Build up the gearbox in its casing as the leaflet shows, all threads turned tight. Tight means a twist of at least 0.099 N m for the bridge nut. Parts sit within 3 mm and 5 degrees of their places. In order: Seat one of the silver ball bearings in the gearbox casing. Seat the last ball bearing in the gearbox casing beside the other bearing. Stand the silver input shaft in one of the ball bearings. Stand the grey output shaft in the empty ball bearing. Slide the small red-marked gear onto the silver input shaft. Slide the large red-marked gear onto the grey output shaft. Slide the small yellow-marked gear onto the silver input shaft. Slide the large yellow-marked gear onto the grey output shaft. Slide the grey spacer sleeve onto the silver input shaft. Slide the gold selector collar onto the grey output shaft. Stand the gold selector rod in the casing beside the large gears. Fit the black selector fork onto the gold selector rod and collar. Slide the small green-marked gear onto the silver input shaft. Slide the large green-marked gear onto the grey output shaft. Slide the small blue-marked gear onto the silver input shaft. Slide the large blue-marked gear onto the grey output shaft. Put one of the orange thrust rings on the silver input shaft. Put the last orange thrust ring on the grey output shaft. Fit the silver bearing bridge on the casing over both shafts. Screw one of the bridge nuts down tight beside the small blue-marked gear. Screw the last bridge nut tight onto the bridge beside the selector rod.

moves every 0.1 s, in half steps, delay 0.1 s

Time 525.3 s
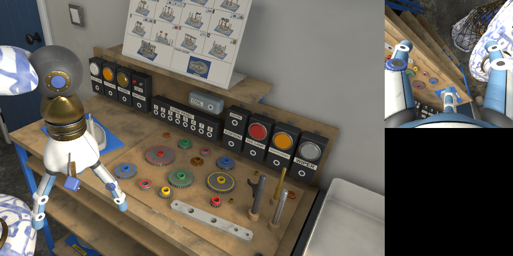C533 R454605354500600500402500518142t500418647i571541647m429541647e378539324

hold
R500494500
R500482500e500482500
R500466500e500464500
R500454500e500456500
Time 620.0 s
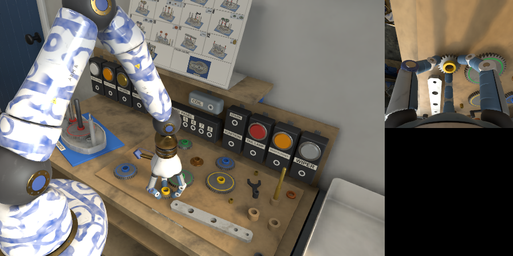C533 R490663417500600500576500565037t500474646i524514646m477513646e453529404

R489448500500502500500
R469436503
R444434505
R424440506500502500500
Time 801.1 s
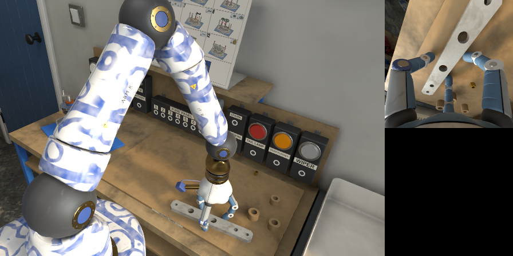C533 R523663395500600500544500590063t500461647i534520646m466520646e482531388

Rt500503500i498499501m502499501
Rt500505500i496498501m504498501
Rm504497500
Rt500505500m505497500
Rt500505500i495498500
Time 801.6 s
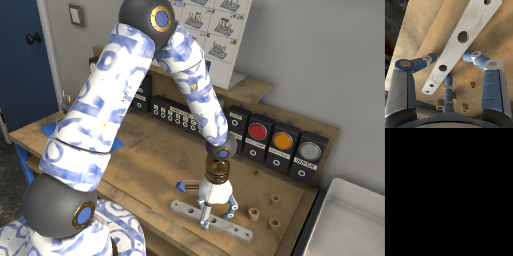C533 R524663395500600501544499590059t500465647i534519647m467519647e482531387

Rt500505500m505497500
Rt500506500m505497500
Rt500506500i495497500
Rt500501500m505497500
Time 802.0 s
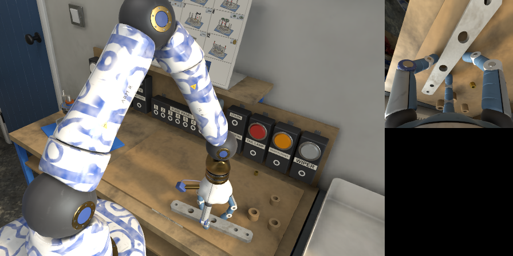C533 R524663395500600500544500590052t500469647i532519647m471517647e482531387

Ri495497500
Ri495497500m505496500
hold
Ri495498500m506497500
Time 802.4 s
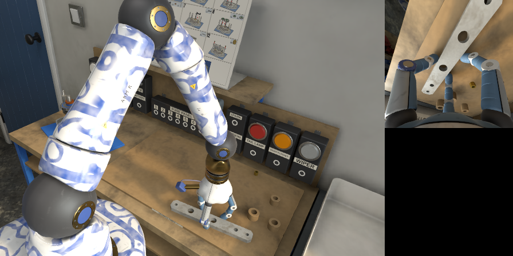C533 R524663395501600500544499590048t500468647i528516647m472516647e482531388

Ri495498500
Ri499500499m506496499
Rm507496499
hold
Rm506496499
Ri501500500
hold
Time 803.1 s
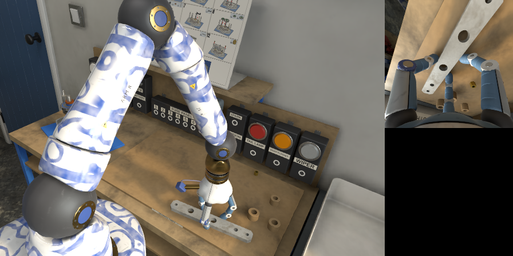C533 R524663395501600500544500590047t500468647i528516646m473516647e482531388

Rm503498500
Rt500507498i494496498m509494497
Rt500513496i486492496m516490494
Rt500517494i482489493m521487490
Ri486489494m515487492
Rt500517494i492489495m508487494
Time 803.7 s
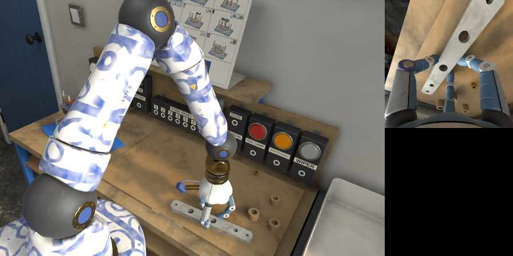C533 R524664395500600499544500590035t500470646i519515644m483515645e482531388

Ri491490495m510488494
hold
hold
R499494502
R497482503i494490496m507488495
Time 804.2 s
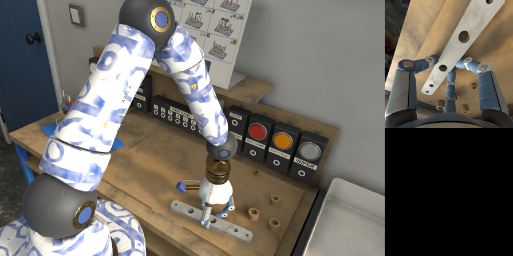C533 R524664395500600499544501590031t500470646i515515643m487514643e482531388

R484464508
R465452516502502501500
R439450527500506500500
R417456535499508502500
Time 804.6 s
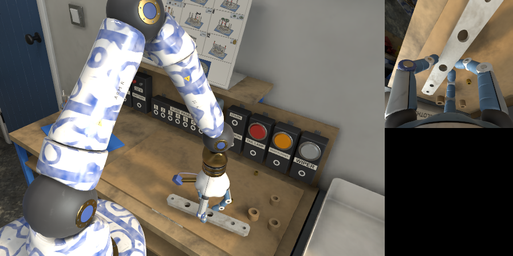C533 R518656398500600500545500589030t500470646i514514643m488514643e472525384

R406466540499508502500
R406472540499506502500
R403474543499506502500
R404474541499506502500e436486483
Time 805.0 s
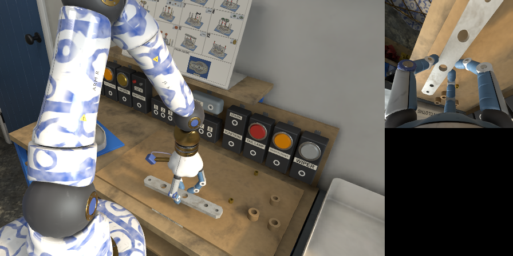C533 R501649405500600500550500587030t500470646i514514643m488514643e460520381

R403474543499506502500e438490482
R405476543499508502500e450492480
R407474544499508502500
R405474548499506502500
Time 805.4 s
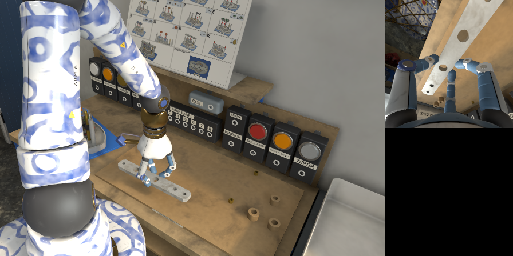C533 R480644414500600499554501584030t500470646i514514643m488514643e447518376

R406474551499506502500
R409474554499508502500
R411474555501508503500
R413474555501506503500
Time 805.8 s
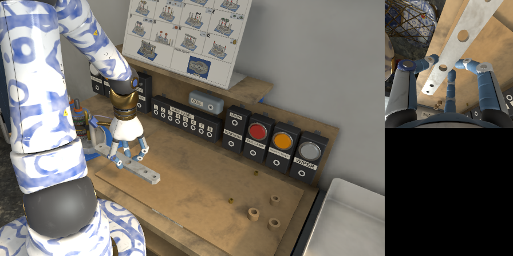C533 R457638427499600498559502581030t500469646i514514643m488514643e436518374

R416474559499506502500e458516513
R416474563499506502500e456522519
R415476565501508503500e459524520
R417474566501508503500
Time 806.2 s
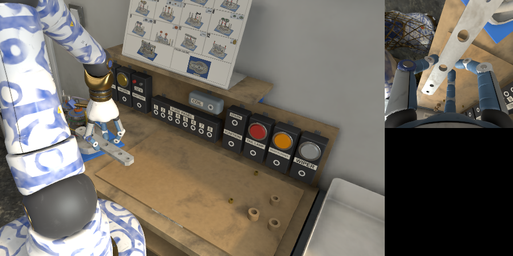C533 R441633438499600498563502578030t500469646i514514643m488514643e429521376

R421474567499506502500
R422476570499506502500i496491497m505487495
R425476573501506503500
R425474573501506503500
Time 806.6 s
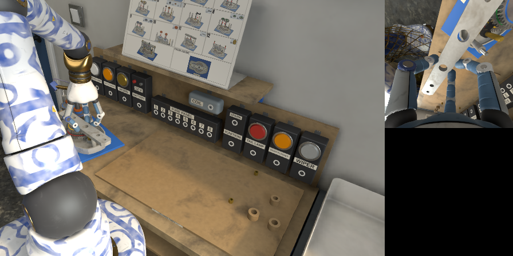C533 R421627455498600497567503574030t500469646i514514643m488514643e419530385

R428474572501506503500
R427476574501508503500e472558549
R428476577501508503500
R432480576502506501500
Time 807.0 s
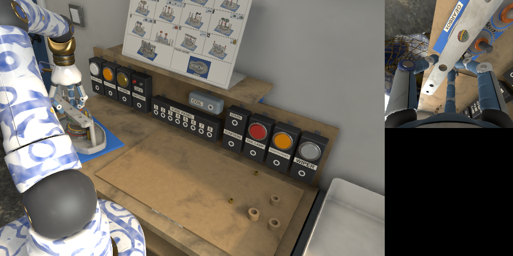C533 R405621471497600497571504570030t500469646i514514643m488514643e413543396

R453486569501506503500
R470494557501504503500
R493500538501502503500
R506504522
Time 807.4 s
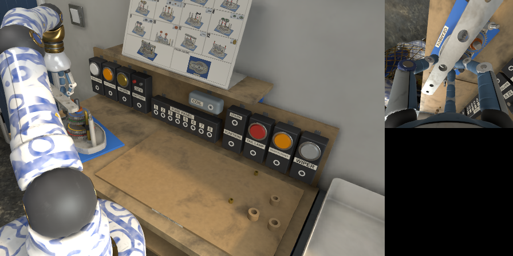C533 R396619484497600497574504568030t500469646i514514643m488514643e414556406

R509502510
hold
hold
hold
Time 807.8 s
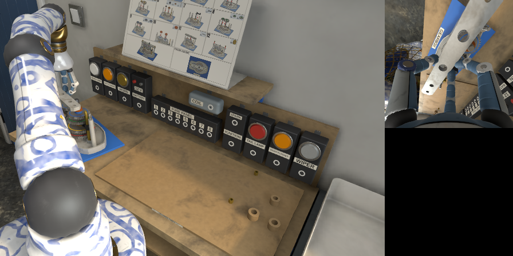C533 R396620487497600497574505567030t500469646i514514643m488514643e416559409

hold
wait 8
R510498502
R519500506497502501500i497491497m504486495
R528500511
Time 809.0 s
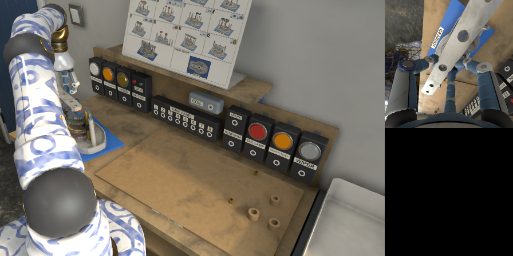C533 R398620487496600496574505567030t500469646i514514643m488514643e417559410

R535502514497502501500
R538506513
R536512512499502502500
R522508509
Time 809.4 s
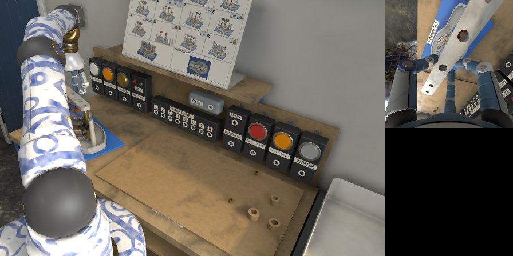C533 R406622490495600495575507566030t500469647i514513643m488513643e422562413

R507502503
hold
hold
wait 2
R502500501500498500500
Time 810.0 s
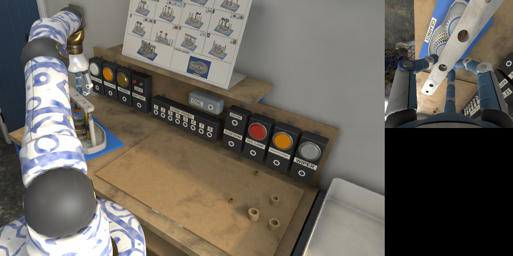C533 R407622491495600495575507566030t500469647i514513643m488513643e422562413

R502504501
R501508498
R501508498
R500508500
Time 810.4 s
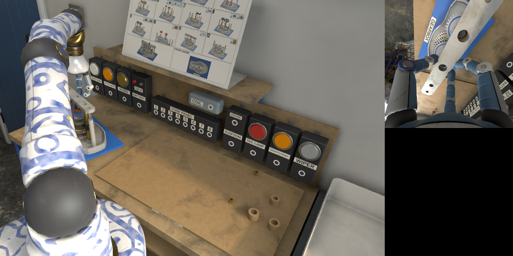C533 R407624491495600495575507566030t500469647i514513643m488513643e422562413

R500510500
R501510498
R501508498
R500508500
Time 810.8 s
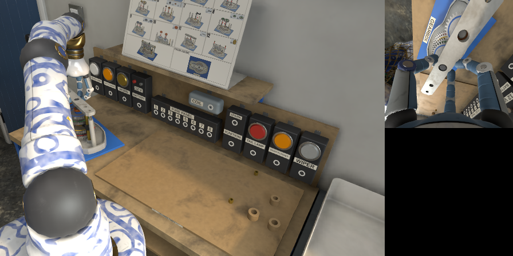C533 R407627491495600495575507566030t500469647i514513643m488513643e422562413

R500512500
R501510498
R501508498
R500508500
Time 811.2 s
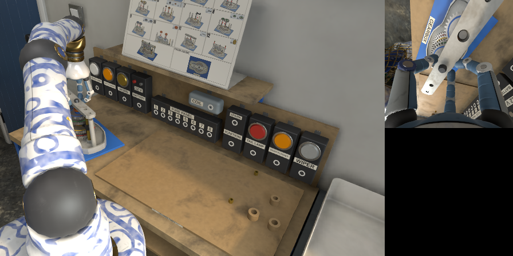C533 R407629491495600495575507566030t500469647i514513643m488513643e421563413

R502510501
R501508498
R501508498
R501506498
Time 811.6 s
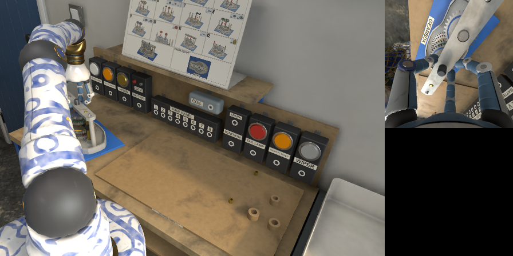C533 R407631491495600495575507566030t500469647i514513643m488513643e421563413

Rt500519493i498491498
R502500501
hold
hold
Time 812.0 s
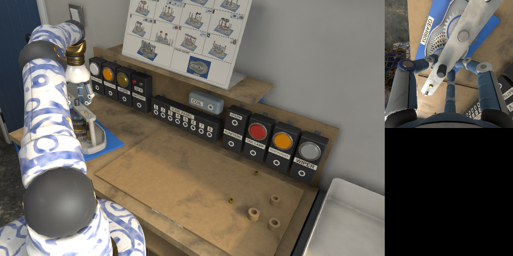C533 R407632491495600495575507566030t500469647i514513643m488513643e421564413

Rt500517494i497494498m503489497
Rt500507498i499497499m501495499
R501498498t500499500i501500500m499500500
R501494498t500499500i501500500
R500486500t500499500i502501500m498501500
R500476500t500499500i502501500m498501500
Rt500496499i505502500m495502500
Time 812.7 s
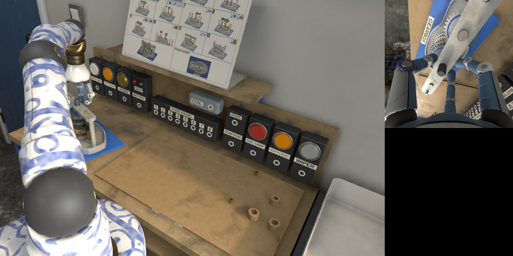C533 R407631491495600495575507566033t500466647i515514643m487514643e421563413

R500494500t500495499i511504502m487504502
Rt500498500i512503503m486503503
Ri510502503m489502503
R501496498t500501500m493501501
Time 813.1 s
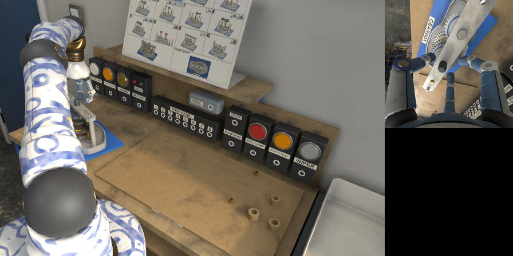C533 R407629491495600495575507566049t500462646i525517645m476517645e422563413

R500484500t500501500i503500501m496500501
R500470500i502500500
R500458500
R501454498
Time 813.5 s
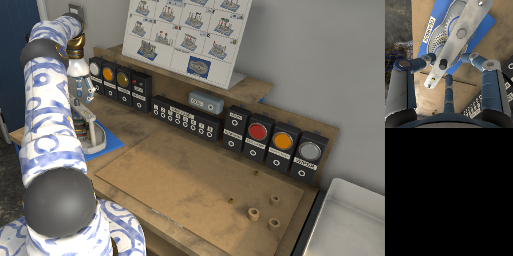C533 R407626491495600495575507566056t500464647i531518647m469518647e422562413

R501470498
hold
hold
R500500500
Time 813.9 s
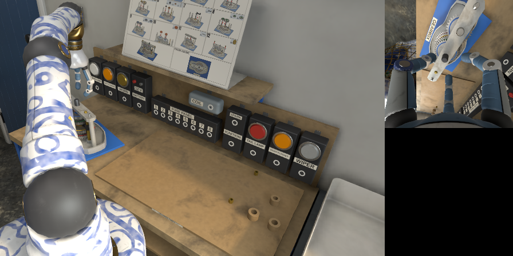C533 R407619491495600495575507566056t500464647i531518646m469518647e424562414

hold
hold
hold
B500505500
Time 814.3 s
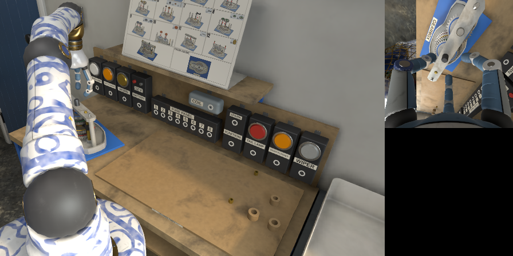C533 R407619491495600495575507566056t500464647i531518646m469518647e424562414

B500514500
B500523500
B500530500
B500536500
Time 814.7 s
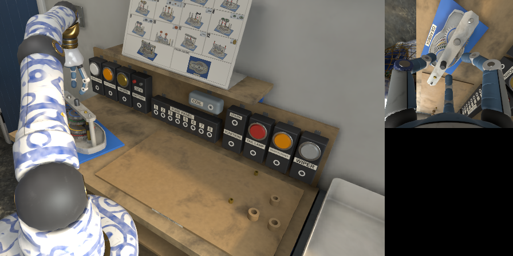C533 R401619495495600495575507566056t500464647i531518646m469518647e419562417

B499539501
B499539501
B500536500
B500532500
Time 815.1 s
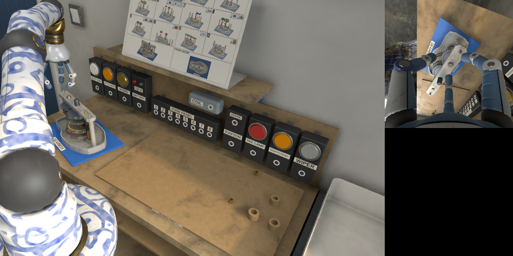C533 R387619503495600495574507566056t500464647i531518646m469518647e405562425

B500523500
B500514500
hold
hold
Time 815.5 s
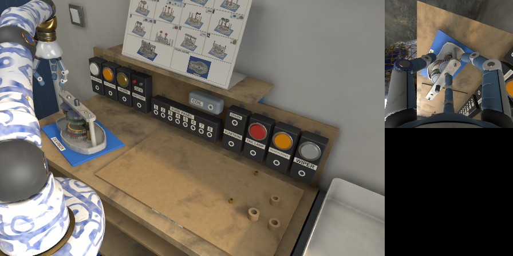C533 R379619508495600495575507566056t500464647i531518646m469518647e396562431

hold
hold
R509486495t500502500i499499500m502499500
R523474486500498500500t500507500i494497500m507496500
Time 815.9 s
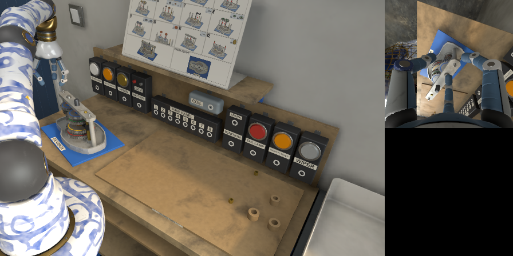C533 R380618508495600495575507566056t500464647i531518646m469518647e396561430

R545478473503498499500t500512500i490494500m511494500
R565490462503496499500t500512500i490494500m511494500
R580500453501496498500t500510500i490494500m506496500
R588508447502496496500t500504499i495497498m506497498
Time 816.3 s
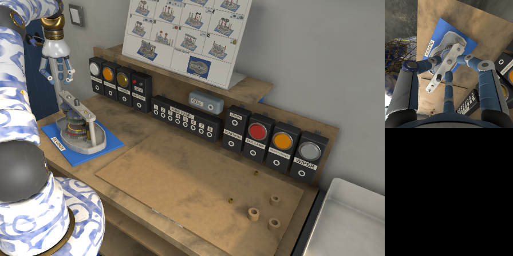C533 R391616501495600497573506568032t500477647i522512647m479512647e396549424

R589512446502494496500t500502500i499500500m502499500
R592514444502494496500t500501499i498499499m502499499
R593516447501496498500t500507498i492495497m508495497e522460466
R591516446501496498500t500501500i499500500m501499500
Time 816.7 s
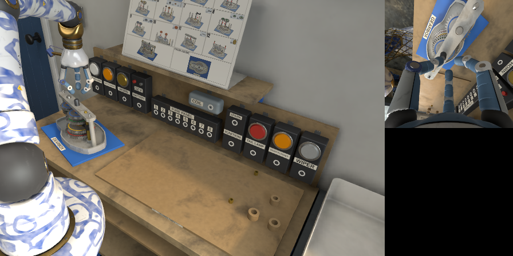C533 R410619490497600498570504571024t500480646i518510646m483510646e401535414

R591514446502494496500t500501500i499499500m502499500
R591514446502494496500t500506498i493496497m508496497
R591516446502496496500t500500501i500500501m501500500
R591516446501496498500t500497502i503502502m496502502
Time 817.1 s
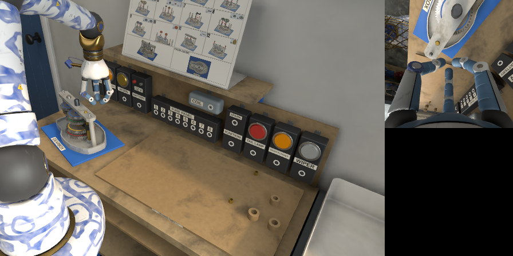C533 R430622478498600500567501574011t500486645i512507644m489506644e408528407

R591514446501496498500t500495502
R591514446502496496500e529486488
R591516446502494496500e528490490
R590516448502494496500
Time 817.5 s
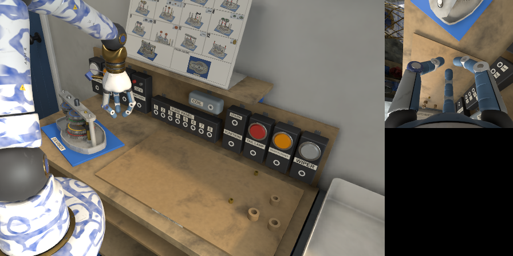C533 R450626466499600501565499576021t500481647i516509646m484509647e415523403

R593516447502496496500
R591516446501496498500
R592516444501494498500
R591516446502494496500
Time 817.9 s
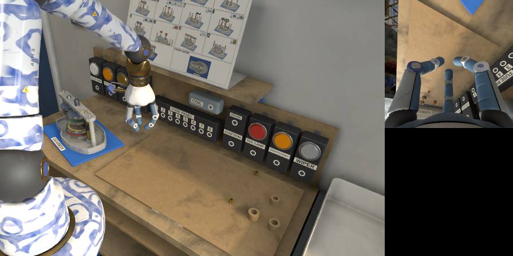C533 R472630453500600503561498579022t500481647i516509646m484509647e426522402

R591516446502496496500
R591516446502496496500
R588516447502496496500e543508507
R591516446502496496500e546512508
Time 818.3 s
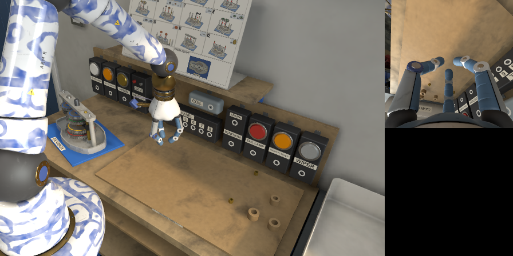C533 R492634441502600504558495581022t500481647i516509646m484509647e436523402

R591516446502494496500e552514506
R591516446501494498500e556516501
R592516444501496498500e558518500
R591516446503496497500e559520498
